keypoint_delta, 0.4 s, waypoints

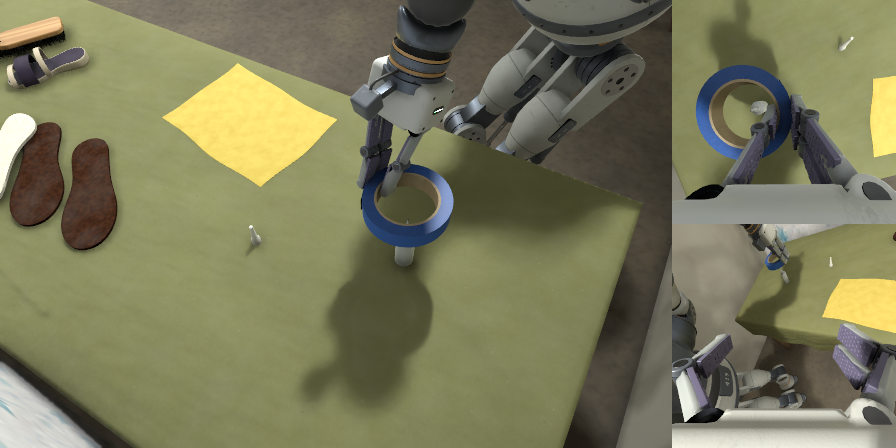R 35 319 847, 11 57 -82, -90 41 16, 120. L 27 469 380, -24 94 -22, -69 0 73, 16. Camera 618, -6 83 55, 100 7 0

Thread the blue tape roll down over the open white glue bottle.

R500500500 L500545501512499488491499510
